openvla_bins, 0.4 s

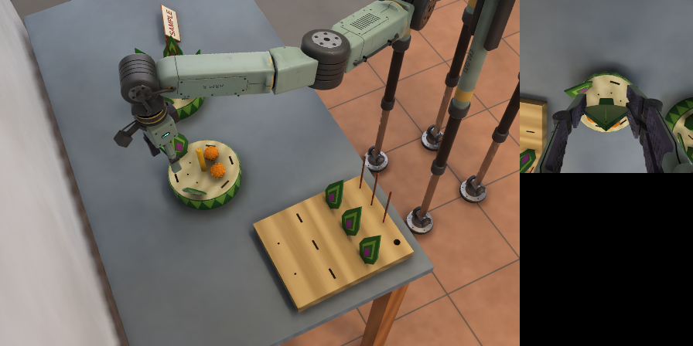R -199 -37 1228, 7 53 84, -59 -66 46, 55. Base. Camera 1913, -7 -53 -84

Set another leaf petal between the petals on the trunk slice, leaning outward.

117 138 164 131 154 172 117 128 128 128
